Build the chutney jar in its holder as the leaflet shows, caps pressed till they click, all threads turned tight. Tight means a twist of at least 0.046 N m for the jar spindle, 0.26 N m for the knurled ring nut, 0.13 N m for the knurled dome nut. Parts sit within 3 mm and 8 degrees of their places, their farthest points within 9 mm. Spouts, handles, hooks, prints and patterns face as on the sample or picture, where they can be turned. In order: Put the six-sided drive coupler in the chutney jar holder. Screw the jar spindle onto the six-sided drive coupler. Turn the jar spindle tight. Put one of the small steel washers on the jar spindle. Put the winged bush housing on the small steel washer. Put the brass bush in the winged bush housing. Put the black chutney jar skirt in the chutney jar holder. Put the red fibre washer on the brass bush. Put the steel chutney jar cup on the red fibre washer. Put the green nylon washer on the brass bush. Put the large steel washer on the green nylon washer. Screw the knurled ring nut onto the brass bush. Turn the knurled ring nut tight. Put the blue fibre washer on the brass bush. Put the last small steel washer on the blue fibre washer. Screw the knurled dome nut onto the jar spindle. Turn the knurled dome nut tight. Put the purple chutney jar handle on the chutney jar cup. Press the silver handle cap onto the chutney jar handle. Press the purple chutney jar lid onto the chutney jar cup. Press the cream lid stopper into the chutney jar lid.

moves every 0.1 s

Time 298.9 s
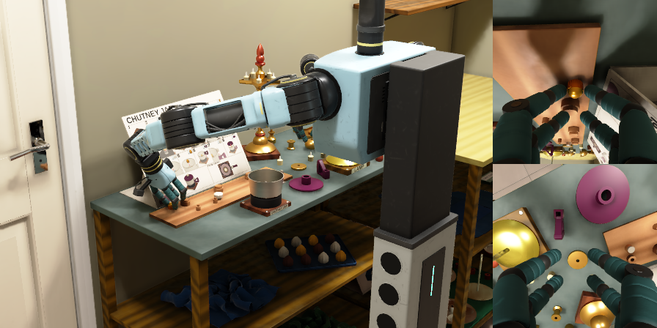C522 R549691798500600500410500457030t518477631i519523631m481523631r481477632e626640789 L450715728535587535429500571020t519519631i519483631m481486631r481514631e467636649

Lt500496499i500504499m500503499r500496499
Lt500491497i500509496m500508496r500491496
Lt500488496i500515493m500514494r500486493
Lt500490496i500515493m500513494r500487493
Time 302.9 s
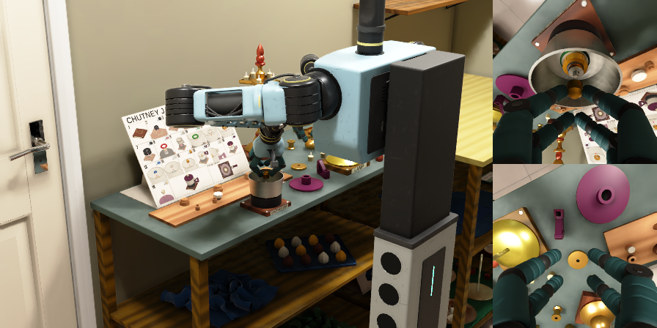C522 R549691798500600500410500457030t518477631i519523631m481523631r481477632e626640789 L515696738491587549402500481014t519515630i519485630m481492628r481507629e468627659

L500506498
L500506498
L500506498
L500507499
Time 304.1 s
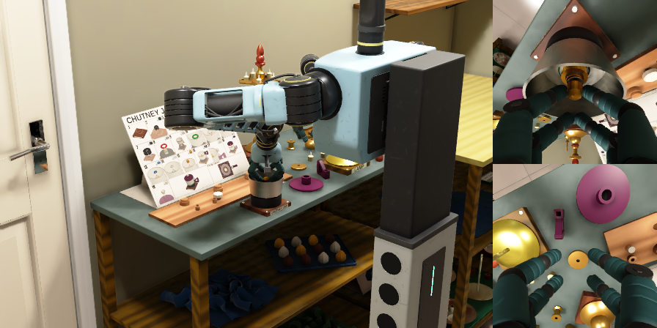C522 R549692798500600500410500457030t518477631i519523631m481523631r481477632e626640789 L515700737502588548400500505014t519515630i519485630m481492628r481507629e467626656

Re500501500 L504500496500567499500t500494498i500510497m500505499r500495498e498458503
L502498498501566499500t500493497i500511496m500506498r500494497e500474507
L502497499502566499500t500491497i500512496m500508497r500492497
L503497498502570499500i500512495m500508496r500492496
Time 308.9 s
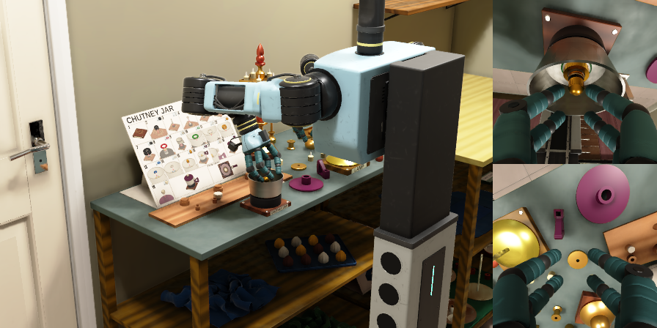C522 R549691798500600500410500457030t518477631i519523631m481523631r481477632e626640789 L518698733543587478544501590024t519520631i519480631m481480631r481520631e475625675

L501499504501419499500
L500499504501418499500
Re498502500 L499498504502420499500e486470466
L499497503501425498500e492475477
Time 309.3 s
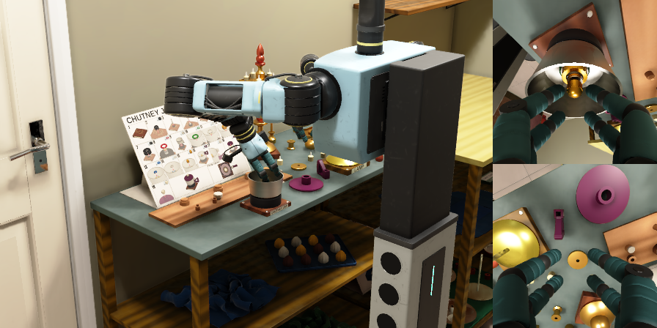C522 R549691798500600500410500457030t518477631i519523631m481523631r481477632e626640789 L517699736543588520458500591024t519520631i519480631m481480631r481520631e467619659

Re498502500 L500498501501431498500e494498480
L500499500501430498500e496527481
L498498502501427499500
L495497503503430500500
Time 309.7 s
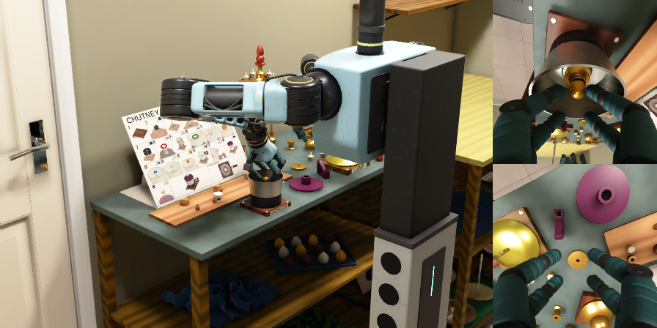C522 R549691798500600500410500457030t518477631i519523631m481523631r481477632e625640789 L516699736517588544407500536024t519520631i519480631m481480631r481520631e466622654

L494496504504440500500e508531513
L496497502503459500500
L498498501502477500500
hold
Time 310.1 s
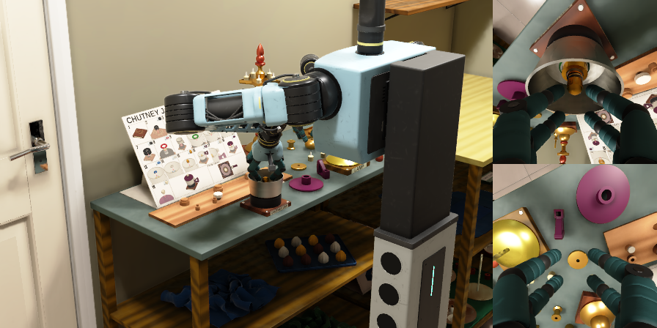C522 R549692798500600500410500457030t518477631i519523631m481523631r481477632e625640789 L514698737492587549401500484024t519520631i519480631m481480631r481520631e468630657

hold
hold
hold
L500501499
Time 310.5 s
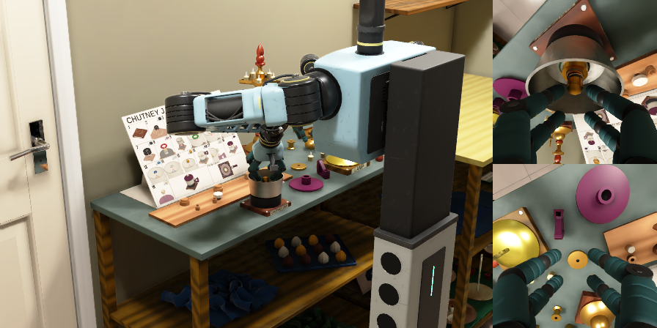C522 R549691798500600500410500457030t518477631i519523631m481523631r481477632e625640789 L514698737491587549402500481024t519520631i519480631m481480631r481520631e468631657

L500503500
L500505500
L500505500t499496500i500505500m500505500r500496500
hold
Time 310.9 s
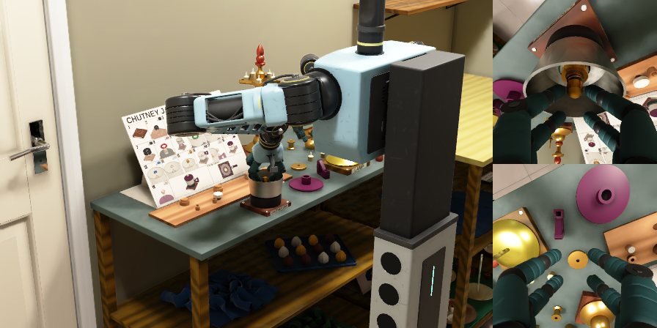C522 R549691798500600500410500457030t518477631i519523631m481523631r481477632e625640789 L514700738491587549402500481020t519518631i519482631m481482631r481518631e468631657

Lt500496500i500505500m500505500r500496500
Lt500496500i500505500m500505500r500496500
Lt500501500i500500499m500505500r500496500
Li500500499m500505500r500496500
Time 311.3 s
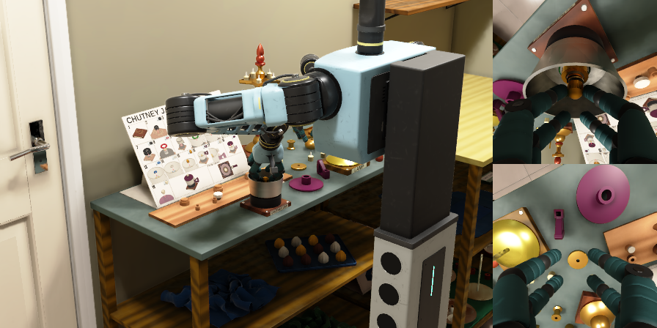C522 R549691798500600500410500457030t518477631i519523631m481523631r481477632e625640789 L514700738491587549402500481016t519517631i519484631m481488631r481514631e468632657

Lm500505500r500496500
Lm500505500r500496500
Li500499500m500505500r500496500
Lm500504500r500496500
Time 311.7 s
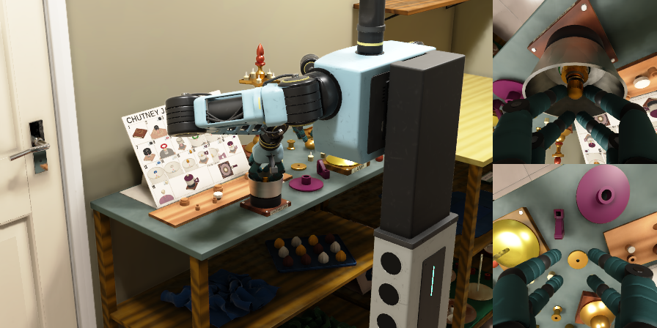C522 R549691798500600500410500457030t518477631i519523631m481523631r481477632e625640789 L514700738491587549402500481018t518517631i519483631m481494631r481509631e468632657

Lt500501500m500503500r500496500
Lr500496500
Lt500498499i500504499m500504498r500497498
Lt500493498i500511496m500512494r500490495
Lt500496501i500504501m500502500r500496500
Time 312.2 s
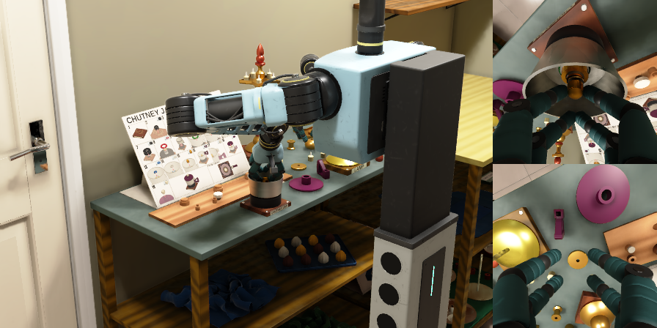C522 R549691798500600500410500457030t518477631i519523631m481523631r481477632e625640789 L514700738491587549402500481014t518516630i519485630m481495631r481507631e468632657

Lt500501501i500501500m500502499r500499500
Lt500497498i500508497m500509495r500491496
Lt500492496i500516493m500517491r500484491
L500500499500502500500t500489495i500518491m500520489r500481489
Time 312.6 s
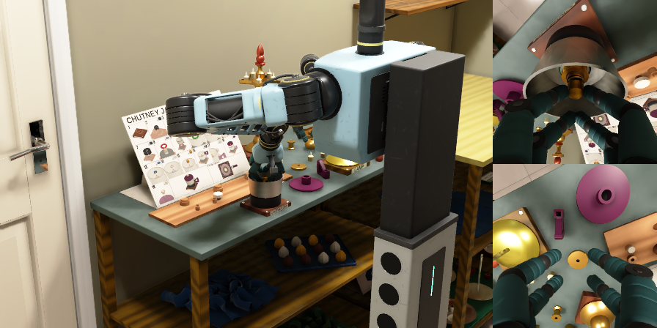C522 R549692798500600500410500457030t518477631i519523631m481523631r481477632e625640789 L514700738491587549402500481013t519515630i519486630m481495631r481506631e468632658

L501500498500512500500t500489496i500517492
L502500498500526500500r500482490
L503500497499546500500e492474487
L505500497499561500500
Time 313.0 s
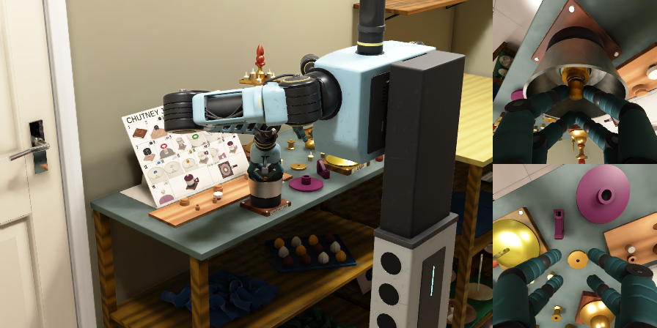C522 R549691798500600500410500457030t518477631i519523631m481523631r481477632e625640789 L515700737506587548401500512012t518515630i519487630m481496631r481506631e467629655

L504499496500568500500e497458504
L503499497501567499500e500473508
L501499498501568499500
L502499497501571499500
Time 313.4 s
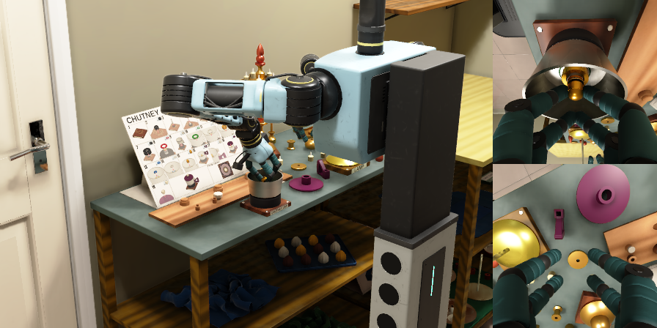C522 R549691798500600500410500457030t518477631i519523631m481523631r481477632e625640789 L517700736536588531435500576012t518515630i519487630m481496631r481506631e466619656

L503499495500577498500
L504499493500580497500
L503499493499582497500
L501499493499582498500
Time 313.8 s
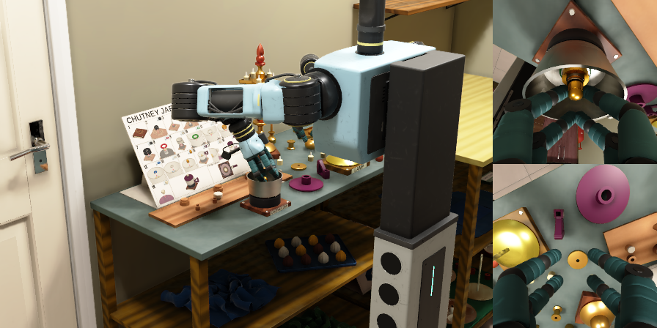C522 R549691798500600500410500457030t518477631i519523631m481523631r481477632e625640789 L518700734548588492515501599012t518515630i519486630m481496631r481506631e471626667

L500499493499582498500
L498499494499582499500e540499554
L497499494499582499500e542494552
L496499496499582500500e540491543
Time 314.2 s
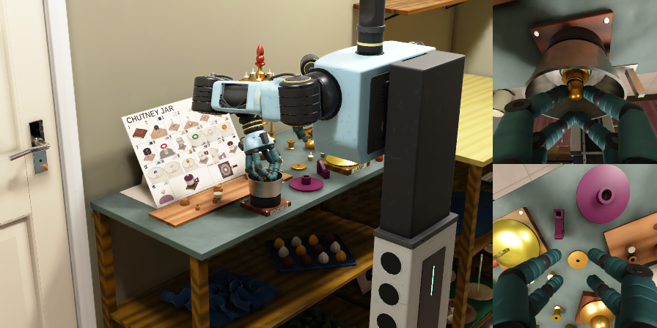C522 R549692798500600500410500457030t518477631i519523631m481523631r481477632e625640789 L516700731525587457586500551012t518515630i519486630m481496631r481506631e482626684

L495499497499582500500e536490535
L495499498499582500500e530488527
L494498500499582501500
L495499501499582501500
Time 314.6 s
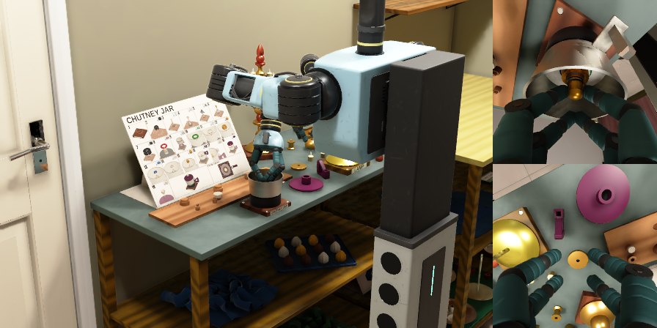C522 R549692798500600500410500457030t518477631i519523631m481523631r481477632e625640789 L514700731482587454594500465012t519515630i519486630m481496631r481506631e491623693

L495499502499582501500
L497499503499582500500e499481500
L498499504499581500500
L499499504499581500500
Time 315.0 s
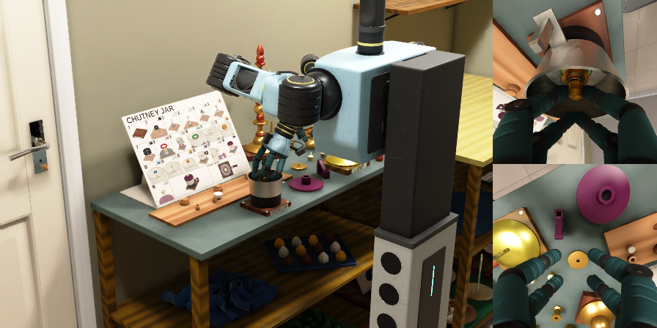C522 R549692798500600500410500457030t518477631i519523631m481523631r481477632e625640789 L511700733452587485531500405012t519515630i519486630m481496631r481506631e492616694

L500499504500581500500
L501499504500581500500
L503499503499575500500
L504499502499563500500
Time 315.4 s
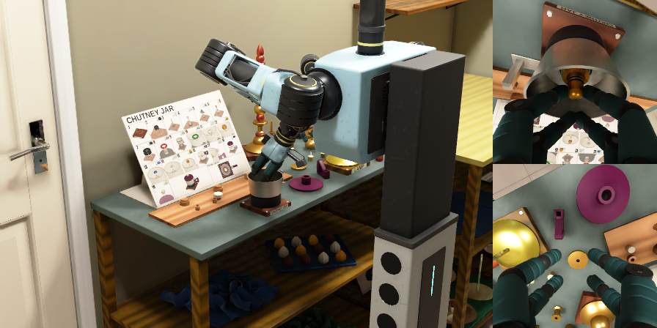C522 R549691798500600500410500457030t518477631i519523631m481523631r481477632e625640789 L512700736458587526447500415012t519515630i519486630m481496631r481506631e486607688

L503498500499546500500t500494498i500509497m500511495r500490495
L502498500500527500500t500499500i500501500m500501500r500499500
L501497499500513500500t500502500i500498500m500498500r500502500
L500494499t500504500i500497500m500496500r500504500
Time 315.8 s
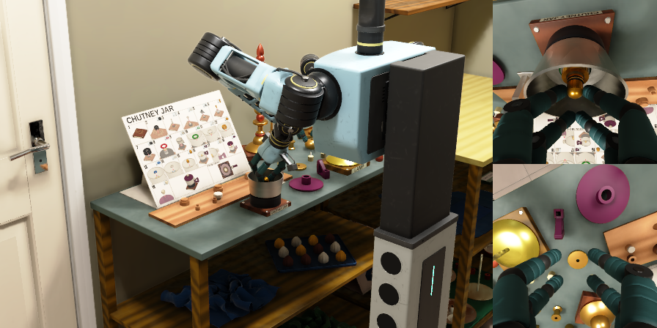C522 R549691798500600500410500457030t518477631i519523631m481523631r481477632e625640789 L513700737468587538423500436017t519517630i519484631m481494631r481508631e483602683

L500493498500495500500t500505499i500496499m500496499r500504499
L499494498500482500500t500503500
L498496497500465500500t500500501i500499500m500489500r500509500
L498498496500446500500
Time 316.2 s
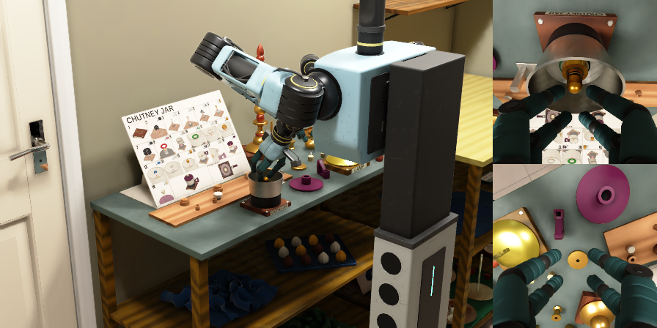C522 R549691798500600500410500457030t518477631i519523631m481523631r481477632e625640789 L512698736461587530439500421023t519520630i519481630m481487631r481515631e484602685

L498499494500432500500i500500501
L500500493501424500500m500496500
L501500492501420500500r500502500
L502500492500420501500t500501500
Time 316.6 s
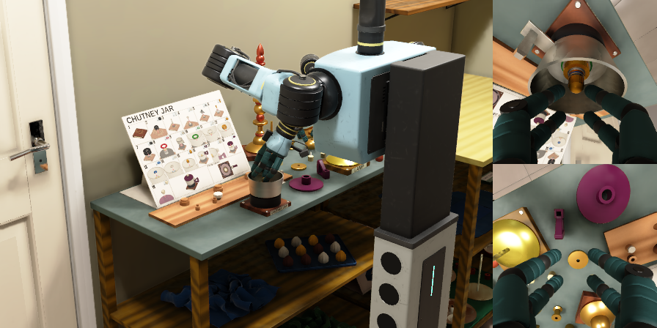C522 R549692798500600500410500457030t518477631i519523631m481523631r481477632e625640789 L511698734451587492517500401022t519519631i519481631m481481631r481519631e490611692

L503500492500420500500
L504500493500420500500
L505500494500420500500
L505499495500420501500
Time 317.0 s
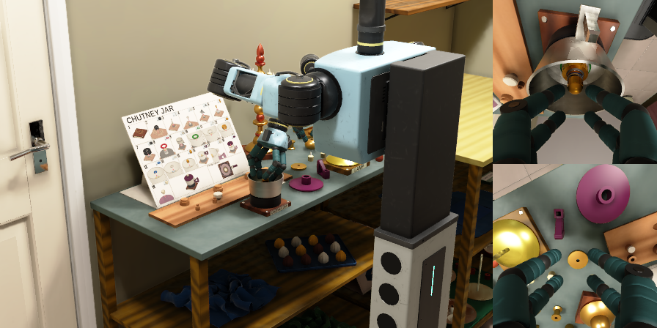C522 R549692798500600500410500457030t518477631i519523631m481523631r481477632e625640789 L513698731475587457587500450023t519520631i519481631m481481631r481520631e492620694

L505499496500420501500
L506500498500420501500
L505500499501419500500
L505500501501419500500
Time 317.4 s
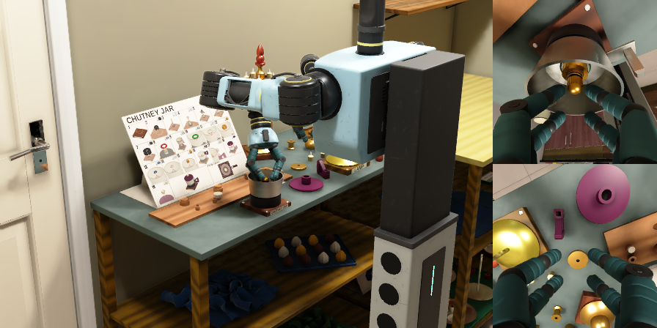C522 R549692798500600500410500457030t518477631i519523631m481523631r481477632e625640789 L516698731517587454593501536023t519520631i519481631m481481631r481520631e486625689

L504499502501419500500
L504499503500419500500
L503499504500419499500e464498446
L502499504501419499500e468492446
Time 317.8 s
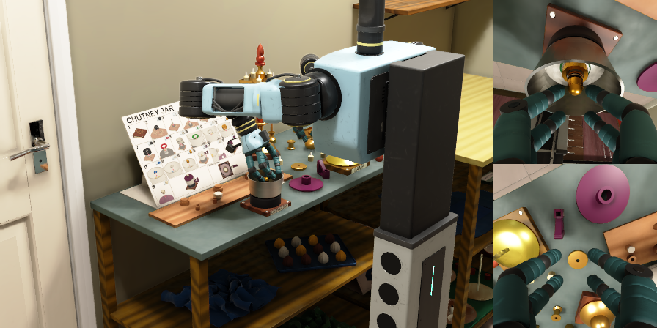C522 R549691798500600500410500457030t518477631i519523631m481523631r481477632e626640789 L518699733546587484531501595023t519520631i519481631m481481631r481520631e475626674

L500499504501419499500
L499499504501419500500
L499498503501421499500
L500498502502426499500e491480476
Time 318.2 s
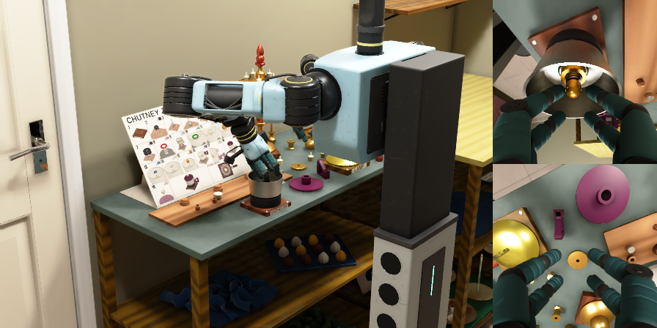C522 R549691798500600500410500457030t518477631i519523631m481523631r481477632e626640789 L517699736539588526446499584023t519520631i519481631m481481631r481520631e467620659

Re498501500 L501498501502429498500e494502480
L500498501501429498500
L497498502502427498500
L495497503503433499500
